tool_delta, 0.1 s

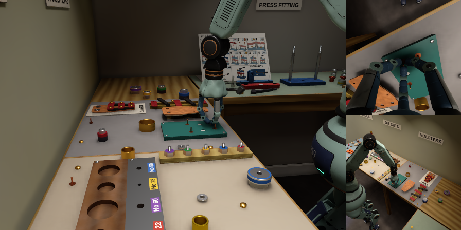R 134 350 929, 0 100 0, -74 0 -68, 10, tips 0 -13 146, 11 7 146, -11 7 147. Base. Camera 379, 0 33 94, 100 0 0

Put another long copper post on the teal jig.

R500500500500500500504t500498500i502501500m497501500 B500500500
